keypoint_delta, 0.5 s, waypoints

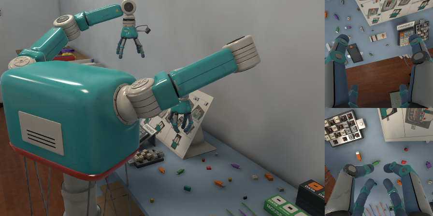R 77 528 1117, 1 100 0, 86 -1 -51, 29, tips 0 -21 123, 21 0 123, 0 21 123, -21 0 123. L -151 296 1451, 0 100 0, 86 0 -51, 126, tips 0 73 123, 73 0 123, 0 -73 123, -73 0 123. Base. Camera 702, 0 37 93, 100 -1 0

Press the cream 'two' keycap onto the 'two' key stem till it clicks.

R678557441488499484508499512t500501500i499500500 L501501501 B501500500
